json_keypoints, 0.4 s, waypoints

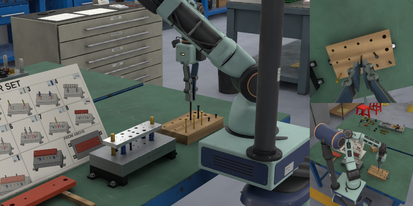R 347 -149 953, 0 -1 -100, 0 -100 1, 8. Base. Camera -624 1220 1484, 60 -73 -32, -77 -63 -1
{"arm": {"points": [347.0, -148.4, 1073.0, 347.3, -135.1, 952.9, 347.4, -163.3, 953.1]}, "base": [0.0, 0.0, 0.000]}

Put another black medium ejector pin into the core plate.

{"arm": {"points": [338.6, -93.0, 1134.3, 338.6, -83.2, 1014.3, 338.6, -103.7, 1014.4]}, "base": [0.1, 0.2, 0.000]}
